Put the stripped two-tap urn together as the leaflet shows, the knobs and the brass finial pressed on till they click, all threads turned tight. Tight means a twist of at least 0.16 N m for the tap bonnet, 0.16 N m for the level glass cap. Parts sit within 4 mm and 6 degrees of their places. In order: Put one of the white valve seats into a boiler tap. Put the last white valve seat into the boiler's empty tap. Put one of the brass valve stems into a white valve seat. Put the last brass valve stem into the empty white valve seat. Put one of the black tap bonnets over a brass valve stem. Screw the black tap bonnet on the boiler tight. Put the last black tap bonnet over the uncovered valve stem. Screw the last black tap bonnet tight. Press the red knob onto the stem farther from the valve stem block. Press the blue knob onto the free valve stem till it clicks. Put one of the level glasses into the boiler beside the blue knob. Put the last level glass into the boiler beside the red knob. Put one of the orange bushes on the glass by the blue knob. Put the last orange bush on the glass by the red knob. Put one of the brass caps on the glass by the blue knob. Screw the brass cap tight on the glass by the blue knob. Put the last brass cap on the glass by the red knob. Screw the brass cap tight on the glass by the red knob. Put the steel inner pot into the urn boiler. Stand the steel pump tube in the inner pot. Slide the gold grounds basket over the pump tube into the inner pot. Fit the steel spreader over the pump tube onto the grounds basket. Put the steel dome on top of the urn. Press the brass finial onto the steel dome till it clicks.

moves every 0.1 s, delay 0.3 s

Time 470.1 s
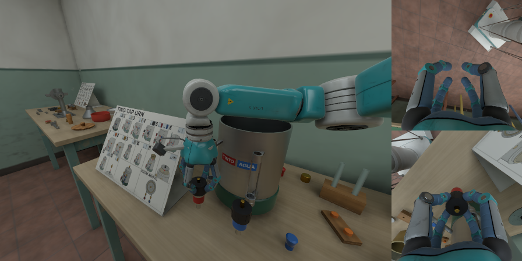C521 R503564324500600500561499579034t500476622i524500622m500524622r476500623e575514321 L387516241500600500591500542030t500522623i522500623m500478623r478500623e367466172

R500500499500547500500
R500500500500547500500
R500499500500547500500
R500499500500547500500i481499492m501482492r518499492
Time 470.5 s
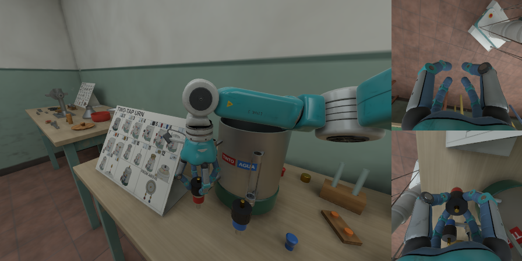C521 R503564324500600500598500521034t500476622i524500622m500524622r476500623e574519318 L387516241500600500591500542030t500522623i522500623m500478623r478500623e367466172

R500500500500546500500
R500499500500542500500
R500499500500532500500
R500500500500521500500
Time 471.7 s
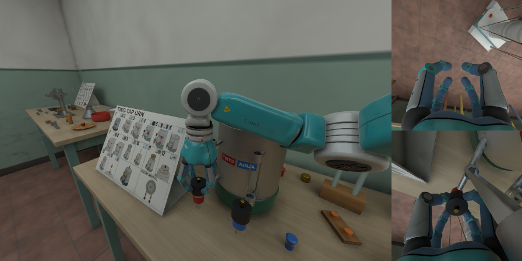C521 R503564324500600501552500414034t500476622i524500622m500524622r476500623e571529311 L387516241500600500591500542030t500522623i522500623m500478623r478500623e367466172

Rt500498500i502500500m500502500r498500500
Rt500497500i502500500m500502500r498500500
Rt500498500
Ri501500500
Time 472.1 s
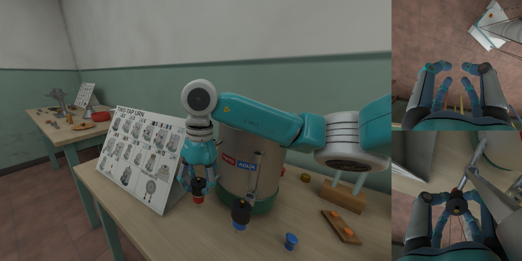C521 R503564324500600501552500414037t500475622i525500623m500525623r475500623e571529311 L387516241500600500591500542030t500522623i522500623m500478623r478500623e367466172

hold
R501498499500497500500i501500500m500501500r498500500
R501498499500491500500t500499500i502500500m500502500e504492506
R500498500500483500500t500499501r498500500e506482514
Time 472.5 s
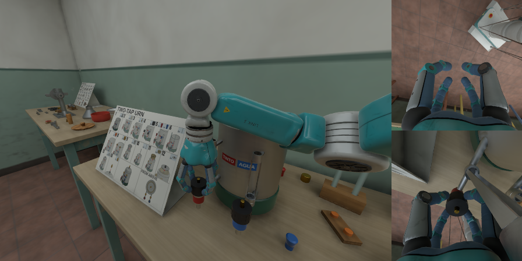C521 R503564324500600500552500415041t500473622i527500623m500527623r473500623e571529311 L387516241500600500591500542030t500522623i522500623m500478623r478500623e367466172

R500499500500472500500t500499501e508469523
R501499500500461500500e508467522
R501498500500451500500t500499500
R500498499500444501500
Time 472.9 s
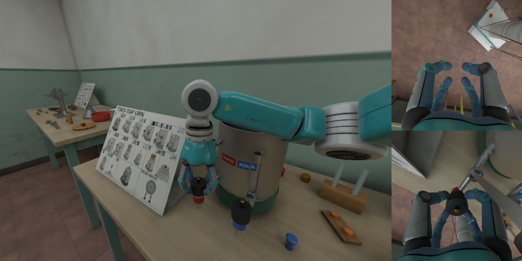C521 R503564324500600500568500427043t500472623i528500623m500528623r471500623e573525314 L387516241500600500591500542030t500522623i522500623m500478623r478500623e367466172

R500499499500443501500
R500499499500442500500
R500499499500442500500
R501499500500442500500
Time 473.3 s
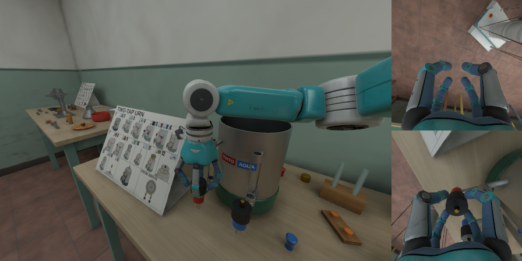C521 R503564324500600500600500494045t500471623i529500623m500529623r471500623e575514321 L387516241500600500591500542030t500522623i522500623m500478623r478500623e367466172

R501498500500442500500
R501498500500442500500
R500499500500443501500
R500499500500442501500
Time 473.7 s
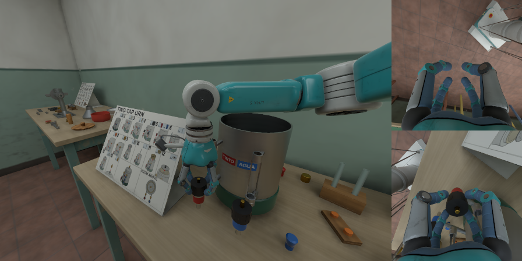C521 R503564324501600500568499573044t500471623i529500623m500528623r471500623e575507324 L387516241500600500591500542030t500522623i522500623m500478623r478500623e367466172

R501499499500442500500
R501498499500442500500
R500498499500443500500
R500499499500446500500
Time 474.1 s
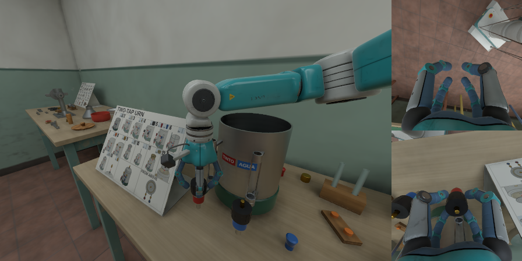C521 R503564324500600500487500599045t500471623i529500623m500529623r471500623e575501327 L387516241500600500591500542030t500522623i522500623m500478623r478500623e367466172

R500499500500459500500
R501499500500473500500
R500498500500483500500
R500499500500489500500r499500500
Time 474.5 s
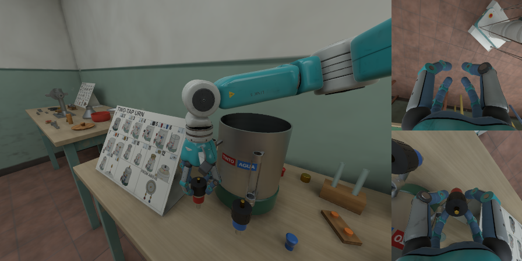C521 R503564324500600500416500554045t500471623i529500623m500529623r471500623e573496328 L387516241500600500591500542030t500522623i522500623m500478623r478500623e367466172

hold
R501499499500499500500
hold
hold
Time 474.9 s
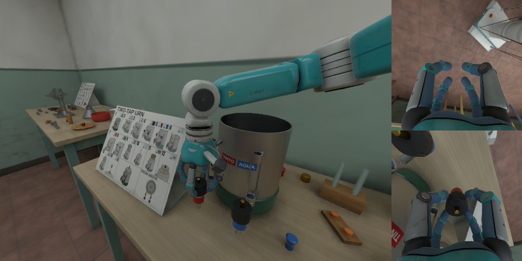C521 R503564324500600500407500537045t500471623i529500623m500529623r471500623e573495329 L387516241500600500591500542030t500522623i522500623m500478623r478500623e367466172

Rt500505500i496500500m500496500r505500500
hold
Rt500505500i496500500m500496500r505500500
Rt500505500i496500500m500501500r505500500
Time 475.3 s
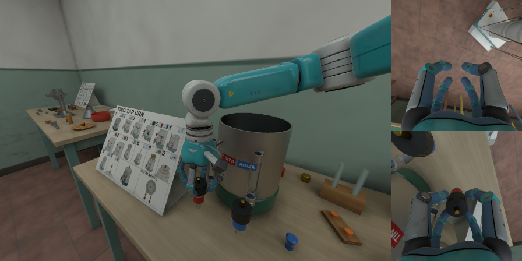C521 R503564324500600500407500537045t500471623i529500623m500529623r471500623e573495329 L387516241500600500591500542030t500522623i522500623m500478623r478500623e367466172

Rt500501500i499500500m500499500r502500500
Rt500506497i492500497m500491497r509500496
Rt500511495i485500493m500482493r517500492
Rt500514494i480500491m500479491r521500490
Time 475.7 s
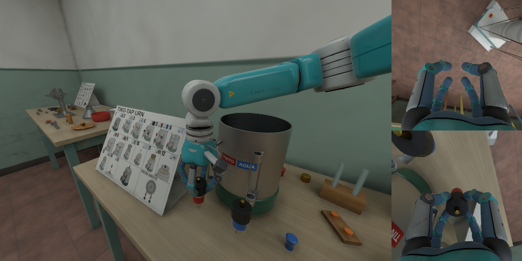C521 R503564324501600500407500537038t500476624i525500623m500527623r475500624e573495329 L387516241500600500591500542030t500522623i522500623m500478623r478500623e367466172

Ri481500492
Rr519500491
R500498499500503501500
R500498499500513501500
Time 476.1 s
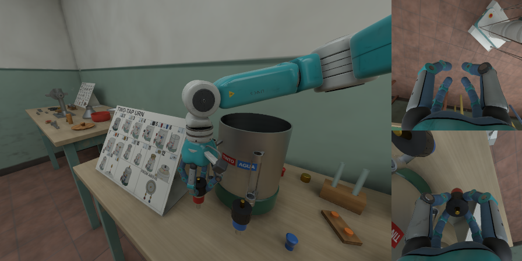C521 R503564324501600500407501537035t500477623i524500622m500525623r476500623e573495329 L387516241500600500591500542030t500522623i522500623m500478623r478500623e367466172

R500498499500524500500t500510496i486500495m500484494r516500494
R499498499500536499500t500508497i488500496m500486495r514500495
R499498500500543500500i488501495
R500498500500546500500t500509496i487501495m500485494r515501494
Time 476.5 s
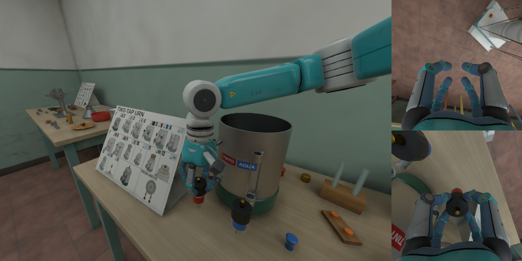C521 R503564324500600500413500550035t500477623i524500622m500525623r476500623e574495328 L387516241500600500591500542030t500522623i522500623m500478623r478500623e367466172

R500498500500546500500t500511495i485501493m500483493r517501492
R500498500500547500500t500509496i487501495m500486494r514501494
R500498500500547500500m500485494r515501494
R500498500500547500500t500510496i485501494m500484494r516501494
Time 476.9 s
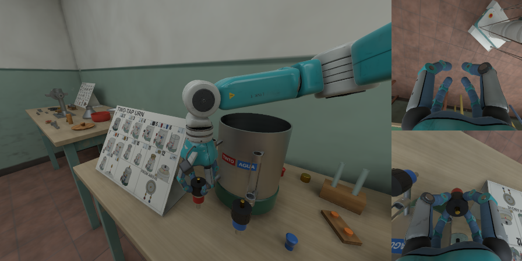C521 R503564324500600500461500592035t500477623i524500623m500525623r476500623e574498328 L387516241500600500591500542030t500522623i522500623m500478623r478500623e367466172

R501498500500547500500i485501494r516501494
R501498500500546500500i486501494r516501493
R501498500500546500500i486501495m500485494r515501494
R501498500500547499500t500511495i484501493m500483493r517501492
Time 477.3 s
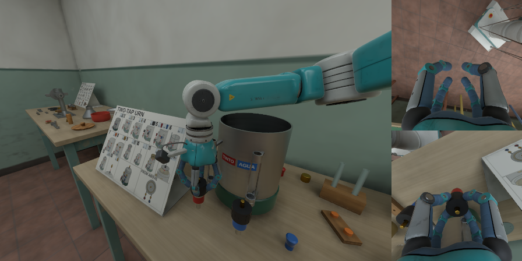C521 R503564324500600500531500595035t500477623i524500623m500525623r476500623e575502326 L387516241500600500591500542030t500522623i522500623m500478623r478500623e367466172

R501498500500547499500t500512494i482501492m500481492r519501491
R501497499500547500500t500513494i481501491m500480491r519501491
R501497499500547500500i482501492r519501491
R501497499500546500500i482501491r519501491
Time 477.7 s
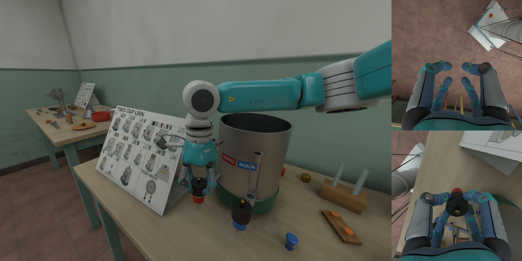C521 R503564324500600500585500552035t500477623i524500623m500525623r476500623e575506325 L387516241500600500591500542030t500522623i522500623m500478623r478500623e367466172

R501497499500546500500
R501497499500547500500
R501497499500545500500
R500497499500537500500i482501492r519501491
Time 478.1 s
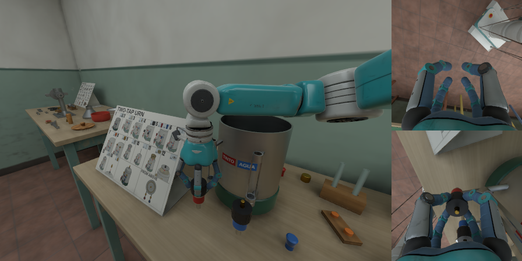C521 R503564324500600500599500484035t500477623i524500622m500525623r476500623e575510323 L387516241500600500591500542030t500522623i522500623m500478623r478500623e367466172

R500497499499529500500
R500497498500522500500t500511496i485501494m500483493r517501493
R500497498500516500500t500508497i488501496m500486495r514501495
R500497498500509500500i488501495r513501494
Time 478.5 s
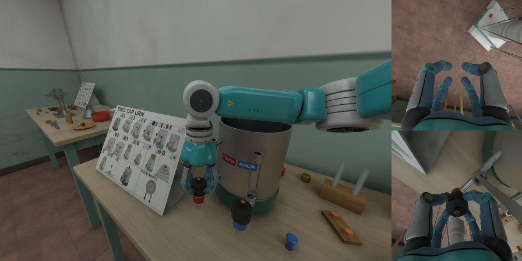C521 R503565324500600500571500430035t500477623i524500622m500525623r476500623e575515321 L387516241500600500591500542030t500522623i522500623m500478623r478500623e367466172

Rt500510496i485501494m500484494r515501494
Ri486501494m500485494r514501494
Rt500511495i484501493m500483493r516501493
Rt500512495i482501492m500481492r518501492
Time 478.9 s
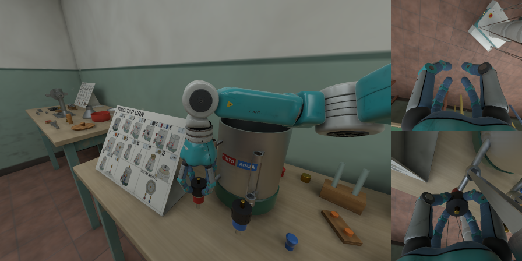C521 R503564324500600500555500417035t500477623i524500623m500525623r476500623e575517319 L387516241500600500591500542030t500522623i522500623m500478623r478500623e367466172

Rt500513494i481501491m500480491r519501491
Rt500509496i486501494m500486494r514501494
Rt500503499i496500499m500496499r504500499
Rt500499500i501500500m500501500r499500500
Rt500498500i502500500m500502500r498500500
Rt500497500i503500500m500503500r497500500
Rm500503500r497500500
R501499500t500498500m500502500
hold
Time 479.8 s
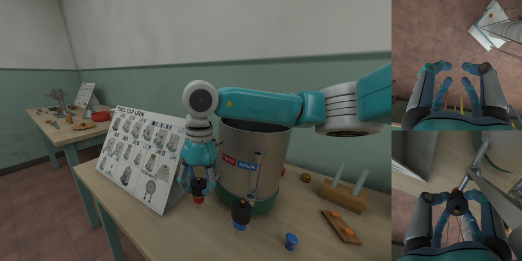C521 R503564324500600500555500417039t500475623i527500623m500527623r475500623e575516320 L387516241500600500591500542030t500522623i522500623m500478623r478500623e367466172

R501499500500499500500t500499500r499500500
R501499499500493500500t500499500r499500500
R500499499500485500500
R500498499500473500500
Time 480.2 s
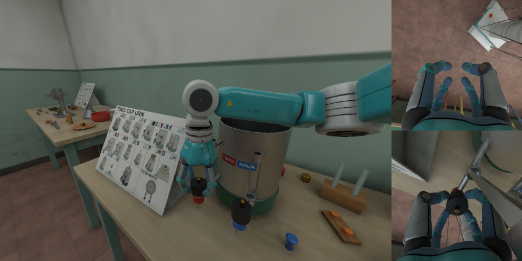C521 R503564324500600500555500417044t500472623i528500623m500529623r472500623e575516320 L387516241500600500591500542030t500522623i522500623m500478623r478500623e367466172

R500498500500461500500
R500499500500451500500
R501499500500445501500
R501498499500443501500
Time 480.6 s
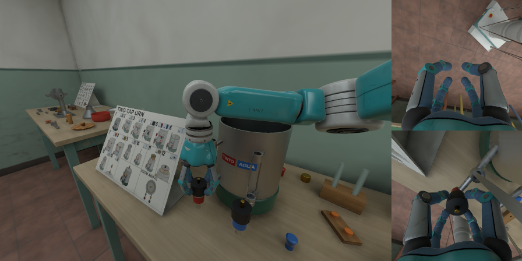C521 R503564324500600500579500438045t500471623i529500623m500529623r471500623e575513322 L387516241500600500591500542030t500522623i522500623m500478623r478500623e367466172

R501498499501442500500
R500499499501442500500
R500499499500442500500
R500498500500442500500
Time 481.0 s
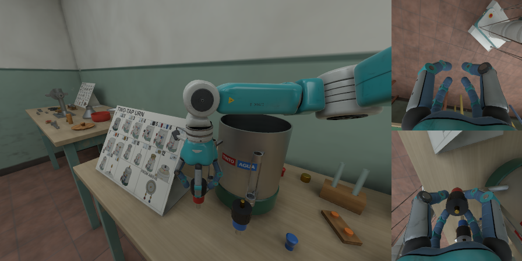C521 R503564324500600500600500505045t500471623i529500623m500529623r471500623e575508324 L387516241500600500591500542030t500522623i522500623m500478623r478500623e367466172

R500498500500443501500
R501499499500442500500
R501499499500442500500
R500498500500442500500
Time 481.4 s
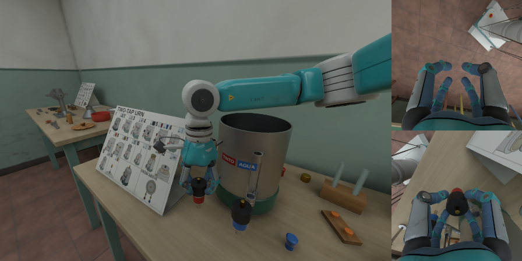C521 R503564324500600501559499580045t500471623i529500623m500529623r471500623e574502326 L387516241500600500591500542030t500522623i522500623m500478623r478500623e367466172

R500499500500442500500
R500499499500443500500
R501499499500444500500
R501498499500453500500
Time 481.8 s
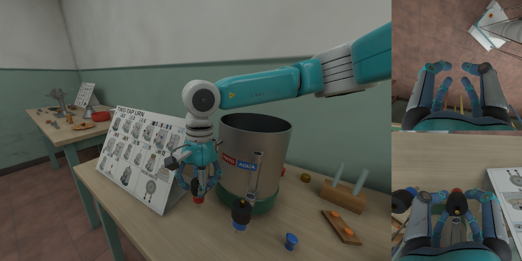C521 R503564324500600500475500597045t500471623i529500623m500529623r471500623e574497328 L387516241500600500591500542030t500522623i522500623m500478623r478500623e367466172

R500498500500463500500
R500499500500474500500
R500499499500483500500
R501498499500492500500
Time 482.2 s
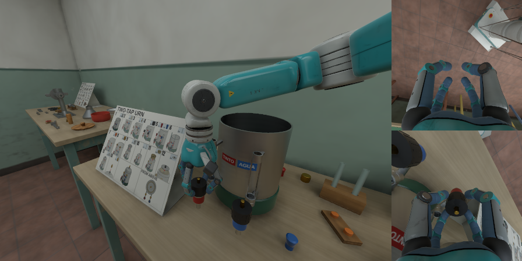C521 R503564324500600500413500549045t500471623i529500623m500529623r471500623e573493329 L387516241500600500591500542030t500522623i522500623m500478623r478500623e367466172

hold
hold
R500499500t500501500i499500500m500499500r502500500
Rt500505500i495500500m500495500r506500500
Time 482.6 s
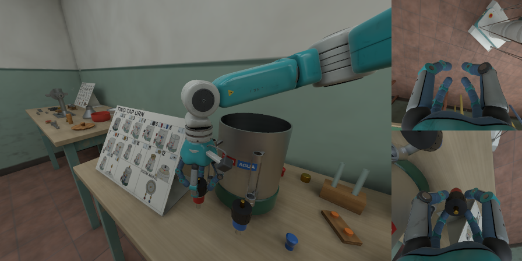C521 R503564324500600500403500523045t500471623i529500623m500529623r471500623e572492329 L387516241500600500591500542030t500522623i522500623m500478623r478500623e367466172

hold
Rt500505500i495500500m500495500r506500500
Rt500500499i495500500m500495500r501500499
Rt500502499i498500499m500498499r503500498
Rt500507497i491500496m500491496r511500495
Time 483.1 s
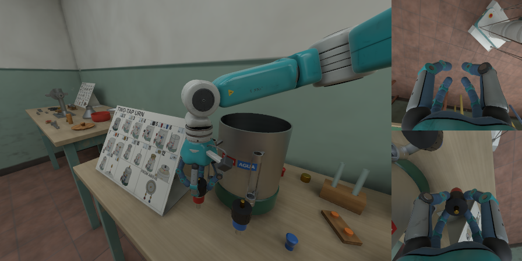C521 R503564324500600500403500523038t500475623i525500623m500526623r475500624e572492329 L387516241500600500591500542030t500522623i522500623m500478623r478500623e367466172

Rt500513496i484500493m500484493r518500493
Rt500511496i486500494m500486494r516500494
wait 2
R500498499500506501500
R500498499500517501500
R500498499500530500500
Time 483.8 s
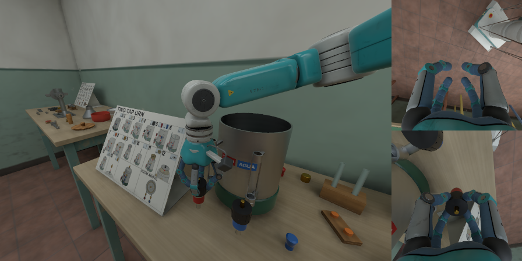C521 R503564324500600500403500523034t500476623i523500623m500524623r476500623e572492329 L387516241500600500591500542030t500522623i522500623m500478623r478500623e367466172

R500498499500540500500
R500498499500545500500
R500498499500546500500
R500498499500547500500
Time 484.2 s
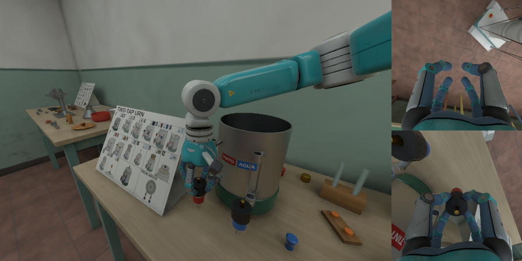C521 R503564324500600500416500554034t500476623i523500623m500523623r476500623e573493329 L387516241500600500591500542030t500522623i522500623m500478623r478500623e367466172

R500498499500546500500
R500498499500546500500
R500498499500547500500
R500498499500548500500
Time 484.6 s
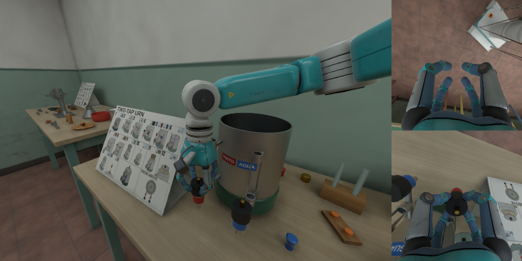C521 R503564324500600500470500595034t500476623i523500623m500524623r476500623e573496328 L387516241500600500591500542030t500522623i522500623m500478623r478500623e367466172

R500498499500547500500
R500498499500546500500i486500494m500486494
R500498499500547500500t500512495i484500493m500483493r518500493
R500498499500547500500t500513495i482500492m500481492r520500492
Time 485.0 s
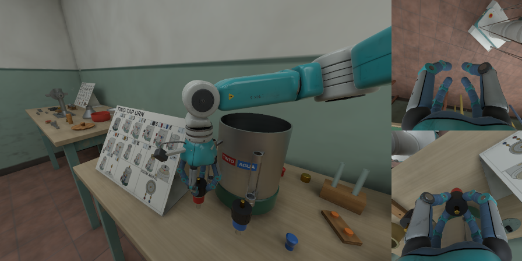C521 R503564324500600500540500592034t500476623i523500623m500524623r476500623e574500327 L387516241500600500591500542030t500522623i522500623m500478623r478500623e367466172

R500497499500547500500t500514494i481500491m500481491r521500491
R500497499500547500500
R500498499500547500500t500510496i485500494m499485494r516500494
R500497499500546500500t500511495i483500493m499483493r518500492
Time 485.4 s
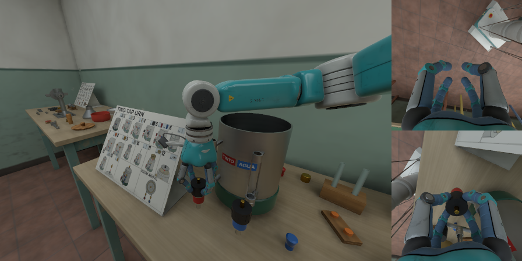C521 R503564324500600500590500543034t500477623i523500623m500523623r477500623e575504326 L387516241500600500591500542030t500522623i522500623m500478623r478500623e367466172

R500497499500547500500t500513494i481500491m499482491r520500491
R500498499500544500500m499480491
R500497499500541500500t500512495i482500492m499482492r519500492
R500497499500534500500t500513494i481500491m499481491r521500490
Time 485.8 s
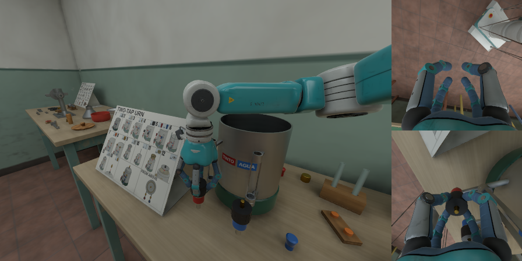C521 R503564324500600500596500474034t500477623i523500623m500523623r476500623e575508324 L387516241500600500591500542030t500522623i522500623m500478623r478500623e367466172

R500497499500524500500t500512495i482500492m499483492r519500492
R500497499500516500500t500511496i484500494m499484494r517500493
R500497499500511500500t500509496i486500494m499486494r515500494
R500497499500507500500
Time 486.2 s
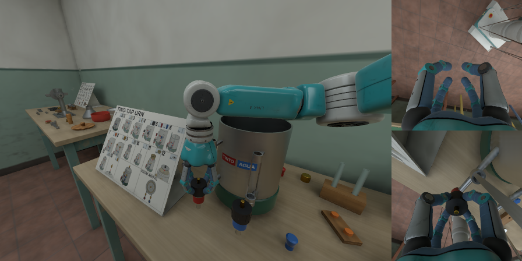C521 R503564324500600500565500424033t500477623i523500623m500523623r477500623e575513321 L387516241500600500591500542030t500522623i522500623m500478623r478500623e367466172

R500497499500503500500
hold
hold
Rt500505498i493500497m500493497r508500497
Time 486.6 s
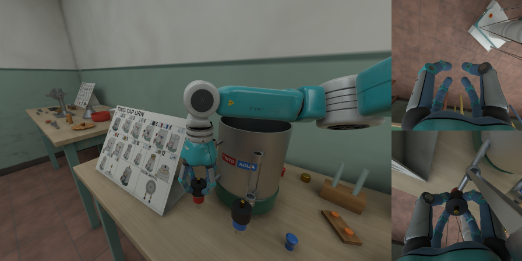C521 R503564324500600500555500417034t500476623i523500623m500523623r476500623e575513321 L387516241500600500591500542030t500522623i522500623m500478623r478500623e367466172

Rt500501500i499500500m500499500r501500500
Rt500499500i501500500m500501500r499500500
Rt500497500i502500500m500503500r497500500
R500498499t500496500i503500500m500504500r496500500
hold
Rt500499500r498500500
